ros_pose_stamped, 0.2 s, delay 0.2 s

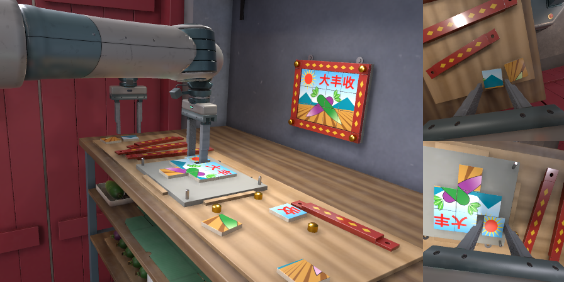R 652 177 36, 0 0 -100, -8 100 0, 62. L 547 561 42, 0 0 -100, -100 4 0, 65. Base. Camera 190 -777 350, 46 86 -24, 89 -46 4
right_pose: {position: {x: 0.6516, y: 0.1773, z: 0.0355}, orientation: {x: 0.040, y: -0.999, z: -0.001, w: 0.001}}
right_gripper: {position: 0.0619}
left_pose: {position: {x: 0.5466, y: 0.5609, z: 0.0419}, orientation: {x: -0.691, y: 0.723, z: 0.000, w: 0.002}}
left_gripper: {position: 0.0649}
base: {forward: 0.0000, left: 0.0000, turn_left: 0.000}

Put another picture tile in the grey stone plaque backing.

right_pose: {position: {x: 0.6525, y: 0.1772, z: 0.0374}, orientation: {x: 0.044, y: -0.998, z: 0.040, w: -0.003}}
left_pose: {position: {x: 0.5466, y: 0.5607, z: 0.0277}, orientation: {x: -0.688, y: 0.726, z: 0.000, w: 0.001}}
base: {forward: 0.0002, left: 0.0000, turn_left: 0.000}
